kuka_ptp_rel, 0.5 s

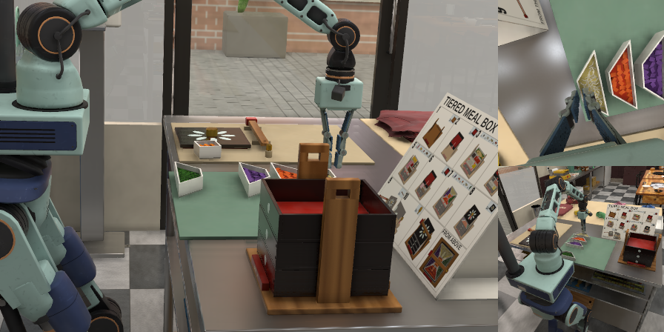R joints -21 58 -24 70 24 57 -96, 646 82 76, 0 0 -100, -100 -1 0, 11. Torso joints 378. Base. Camera 194 -1682 578, 14 95 -28, 99 -13 5

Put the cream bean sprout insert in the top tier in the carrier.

PTP_REL {A1 0.39, A2 2.01, A3 0.75, A4 -0.60, A5 0.24, A6 -1.55, A7 0.07}
